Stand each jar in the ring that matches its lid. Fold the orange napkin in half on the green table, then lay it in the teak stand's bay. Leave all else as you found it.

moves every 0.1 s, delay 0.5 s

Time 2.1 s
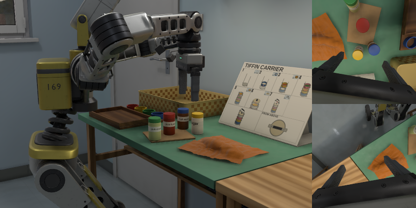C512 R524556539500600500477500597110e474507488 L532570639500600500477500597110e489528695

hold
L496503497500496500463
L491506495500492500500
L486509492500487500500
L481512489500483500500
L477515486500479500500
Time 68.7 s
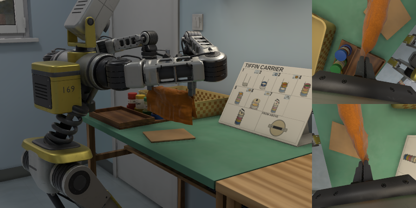C512 R532572632499600501569500573002e545535563 L492572671502600498431500428003e435530715

R472500543500503500500 L477501547500504501500
R472500543500503500500 L477501547500504500500
R473501543501504500500 L478501547501503500500
R475502542501503500500 L479501545501503500500
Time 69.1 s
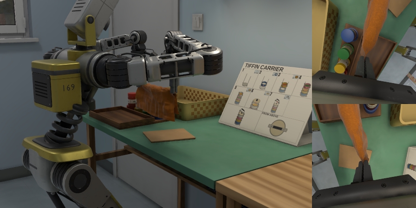C512 R516572647499600501577500564002e544532582 L480572691501600498423500436003e416532724

R477503538501502500500 L480503541500503500500
R479510527501502500500 L482511530
R482519516 L484519517501501500500
R485527503 L484526503
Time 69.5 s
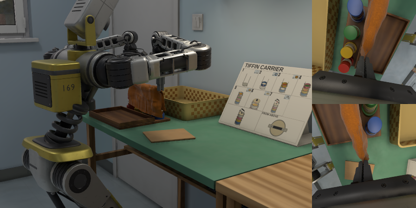C512 R503572666499600501580501560002e537531603 L469573711501600498420499441003e400535726

R484530492 L483530492
R480529485 L480529485
R477526483 L477526483
R475524482 L475524482
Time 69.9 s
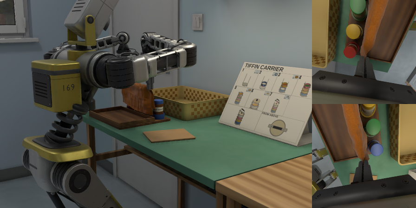C512 R492575682499600501583500556002e526531618 L460575729501600497418500443003e390537726

R475524482 L474523482
R477522483 L476521483
R480519485 L479520485
R482518487 L482518487
